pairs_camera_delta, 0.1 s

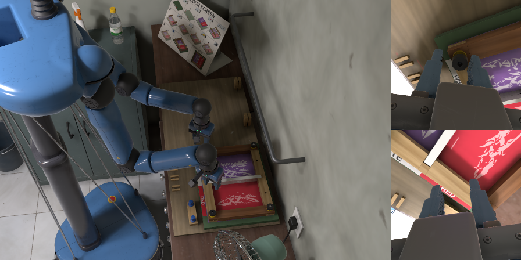R 66 207 1663, 12 56 82, 83 39 -39, 38. L 25 51 1821, 0 61 79, 92 32 -25, 38. Base. Camera 1547, 0 -63 -77

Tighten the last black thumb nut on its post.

R: position x=+1 y=+46 z=-19 rotation rx=-3.7 ry=-7.0 rz=-4.3 | L: position x=+4 y=+20 z=-7 rotation rx=-1.2 ry=-4.0 rz=-4.9
